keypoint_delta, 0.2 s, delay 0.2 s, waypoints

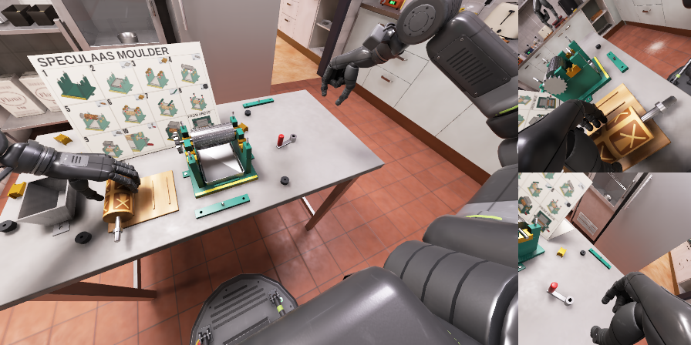R 226 254 476, 0 100 0, -54 0 84, 23, tips 15 20 125, 15 73 126, 6 44 74, -10 40 66, -21 40 59. L -350 416 229, 0 100 -1, -92 0 -38, 65, tips 15 -8 125, 21 -88 126, 4 -89 125, -12 -89 122, -27 -88 110. Base. Camera 1267, 5 80 60, 100 -6 0

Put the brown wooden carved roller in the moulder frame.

R499500500504500496499501504t500500500i500500500m500500500r500500499l499500500 L500508500497500497504500503t500501500i500501500m500503500r500503500l499499500 B500500500
